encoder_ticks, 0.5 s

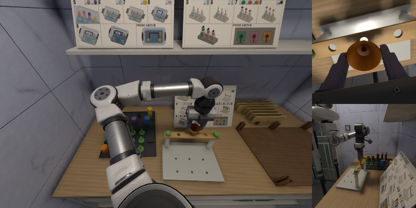R joints -34 102 77 122 72 95 91, 577 -193 217, -1 1 -100, -3 -100 0, 51. Torso joints 639. Base. Camera 255 -1 640, 76 -1 -65, -1 -100 0
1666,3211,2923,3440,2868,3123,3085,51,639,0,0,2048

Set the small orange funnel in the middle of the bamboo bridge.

1666,3201,2940,3448,2886,3112,3082,44,639,0,0,2048
